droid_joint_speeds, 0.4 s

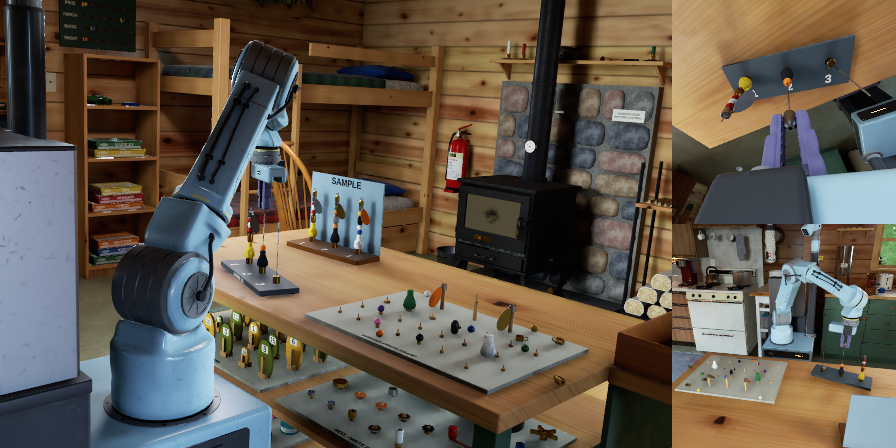R joints -20 37 33 79 -45 83 46, 501 360 173, 0 -1 -100, -26 -96 1, 13. Torso joints 465. Base. Camera -427 -871 432, 67 72 -19, 74 -67 6

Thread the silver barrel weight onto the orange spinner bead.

[0.00, 0.03, -0.01, 0.05, 0.01, -0.09, 0.05, 0.86, 0.000, 0.000, 0.000, 0.000]
